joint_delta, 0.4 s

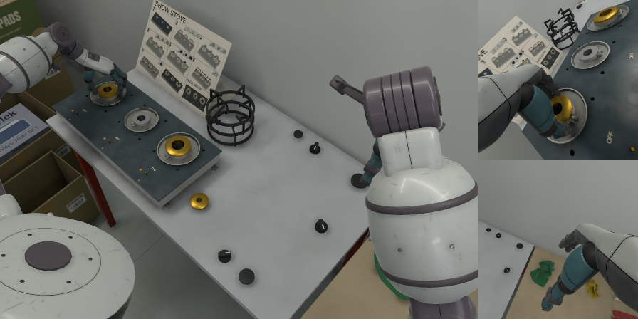R joints 136 36 -51 95 72 -115 48, 717 -171 582, 0 0 -100, 100 0 0, 119, tips 21 -14 152, 30 130 154, 6 130 155. L joints 113 91 -87 63 127 -68 -70, 573 854 103, 1 1 -100, -85 53 -1, 69, tips 21 -12 154, 30 -101 155, 6 -102 155. Torso joints 365. Base. Camera 188 -366 1183, 40 48 -78, 77 -63 1

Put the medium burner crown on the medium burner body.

R500500500500500500500500t500500500i500500500 L517510538537457475560511t500506500i500493500m500493500 B500500500
